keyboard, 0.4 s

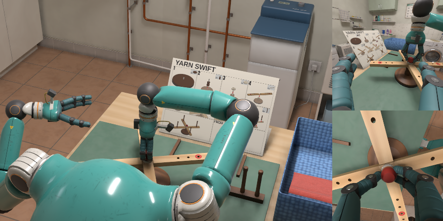R -38 1079 1308, -1 100 -1, -8 -1 -100, 21, tips 0 -19 145, 12 19 146, -12 20 146. L -251 994 1423, 99 7 9, 9 0 -100, 126, tips 0 75 145, 12 -74 147, -12 -74 147. Base. Camera 1225, 1 57 82, 100 -2 0

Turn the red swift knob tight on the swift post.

R> d1 f1 e21 x15
